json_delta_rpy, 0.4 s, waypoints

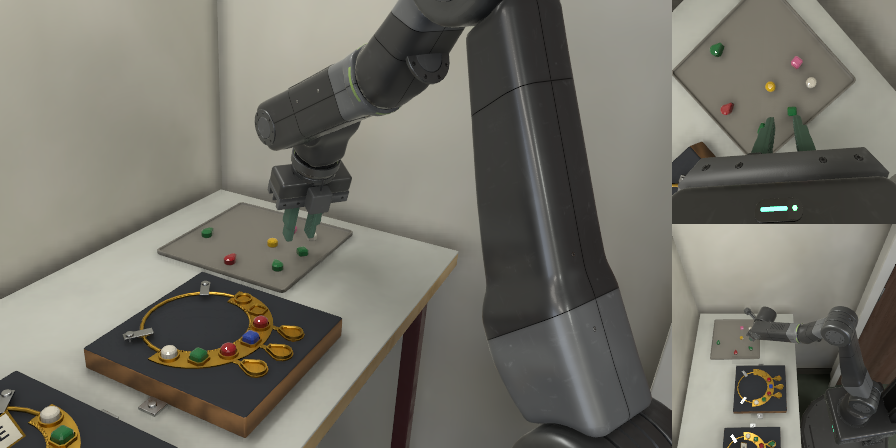R 499 -385 857, 25 -24 -94, -69 -72 0, 26. Base. Camera 150 451 1286, 30 -86 -42, -94 -35 5

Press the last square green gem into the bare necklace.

{"arm": {"position": {"x": 4.8, "y": -24.6, "z": -13.5}, "rotation": {"roll": -0.4, "pitch": 0.1, "yaw": -1.5}}, "base": {"forward": -0.1, "left": 0.1, "turn_left": 0.0}}
